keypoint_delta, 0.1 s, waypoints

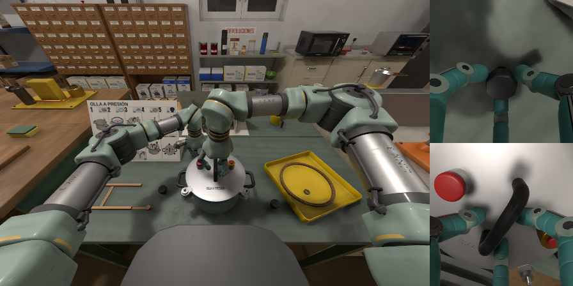R 7 411 319, -3 100 2, 100 3 -1, 36, tips 0 -28 146, 21 12 145, -22 12 146. L -87 541 486, 0 100 0, -86 0 50, 34, tips 0 24 147, 22 -13 146, -22 -13 147. Base. Head 0 42. Camera 570, 0 68 74, 100 0 0

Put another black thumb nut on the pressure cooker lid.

R502475500489501497516501497t500497500i507504501m493505501 L500500500514500492487500508t500497499i497501500m503502500 B501499500 E497501
